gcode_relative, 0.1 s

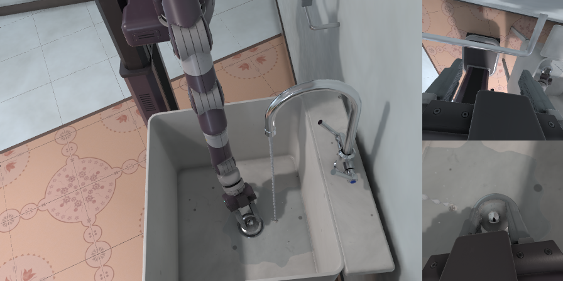R 162 -551 580, 26 -58 -77, -91 -41 -1, 42. L 406 -74 1080, 0 0 -100, 0 -100 0, 94. Camera 190 -1121 1871, -9 58 -81, 99 -6 -15

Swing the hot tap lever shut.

T1 G91 G1 X-1.1 Y6.3 Z11.2 A0.0 B0.0 C0.5 S33.3
